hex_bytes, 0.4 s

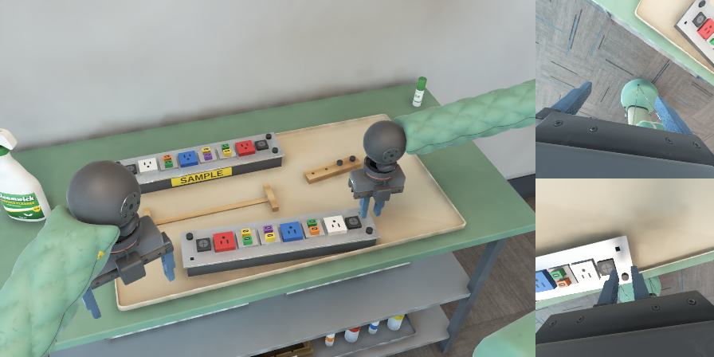R 244 909 820, 0 100 0, 98 0 20, 22. L -199 691 458, 0 100 0, 83 0 55, 110. Camera 1004, 1 70 71, 100 -1 0

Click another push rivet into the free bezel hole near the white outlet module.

C5E8CA7E17FE7F87FBB93803802801800800800000
